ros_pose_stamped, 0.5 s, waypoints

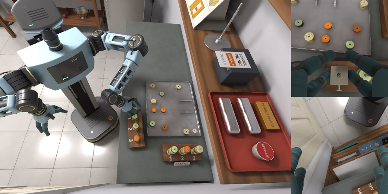R 302 -221 273, 0 0 -100, -39 92 0, 112, tips 19 -66 131, 19 66 131, -19 66 131, -19 -66 131. L 499 166 196, 38 52 -77, 81 -59 0, 13, tips 19 15 131, 19 -14 130, -19 -20 131, -19 20 131. Base. Camera 765 -105 1027, -31 38 -87, 68 73 8
right_pose: {position: {x: 0.3016, y: -0.2206, z: 0.2731}, orientation: {x: 0.199, y: -0.980, z: -0.001, w: 0.001}}
right_gripper: {position: 0.1117}
right_thumb: {thumb_x: 0.0186, thumb_y: -0.0659, thumb_z: 0.1311}
right_index: {index_x: 0.0186, index_y: 0.0657, index_z: 0.1312}
right_middle: {middle_x: -0.0186, middle_y: 0.0658, middle_z: 0.1312}
right_ring: {ring_x: -0.0186, ring_y: -0.0657, ring_z: 0.1312}
left_pose: {position: {x: 0.4991, y: 0.1655, z: 0.1961}, orientation: {x: -0.837, y: -0.427, z: -0.305, w: 0.156}}
left_gripper: {position: 0.0132}
left_thumb: {thumb_x: 0.0189, thumb_y: 0.0155, thumb_z: 0.1306}
left_index: {index_x: 0.0186, index_y: -0.0140, index_z: 0.1298}
left_middle: {middle_x: -0.0186, middle_y: -0.0200, middle_z: 0.1313}
left_ring: {ring_x: -0.0186, ring_y: 0.0198, ring_z: 0.1315}
base: {forward: 0.0000, left: 0.0000, turn_left: 0.000}

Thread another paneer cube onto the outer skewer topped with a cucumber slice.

right_pose: {position: {x: 0.3020, y: -0.2199, z: 0.2732}, orientation: {x: 0.198, y: -0.980, z: -0.003, w: 0.001}}
right_middle: {middle_x: -0.0186, middle_y: 0.0657, middle_z: 0.1312}
left_pose: {position: {x: 0.4989, y: 0.1649, z: 0.1108}, orientation: {x: -0.835, y: -0.431, z: -0.304, w: 0.157}}
left_thumb: {thumb_x: 0.0190, thumb_y: 0.0158, thumb_z: 0.1305}
left_index: {index_x: 0.0186, index_y: -0.0147, index_z: 0.1303}
left_middle: {middle_x: -0.0186, middle_y: -0.0139, middle_z: 0.1298}
left_ring: {ring_x: -0.0186, ring_y: 0.0145, ring_z: 0.1300}
base: {forward: -0.0002, left: 0.0000, turn_left: 0.000}
